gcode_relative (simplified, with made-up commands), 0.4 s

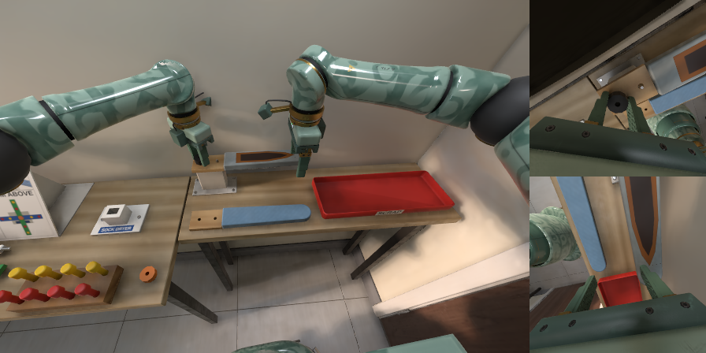R 527 -151 938, 0 0 -100, 100 -7 0, 76. L 608 107 907, 1 -1 -100, -74 -68 0, 32. Base. Camera 176 -12 1291, 66 -10 -75, -15 -99 0

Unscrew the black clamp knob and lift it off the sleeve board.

T2 G91 G1 X0.0 Y0.4 Z0.0 A0.0 B0.5 C43.4 S22.3
